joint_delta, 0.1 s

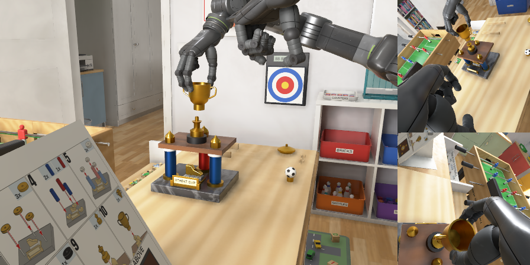R joints 130 61 -106 92 108 -64 -4, 553 -301 1012, -1 0 -100, 83 55 -1, 49, tips 15 15 124, 24 79 125, 6 79 125, -10 42 56, -22 42 51. L joints 115 34 -72 99 108 -76 14, 449 24 1079, -12 -6 -99, -50 87 0, 28, tips 16 -17 107, 16 -76 108, 6 -44 74, -10 -40 66, -21 -39 60. Torso joints 189. Base. Camera 596 604 1125, -4 -97 -25, -100 5 0

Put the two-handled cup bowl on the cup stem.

R485487506487509509477486t501521496i499488498m500490497r500499501l500500500 L500500500501500500501499t500500500i500500500m500500500r500500500l500500500 B500500500
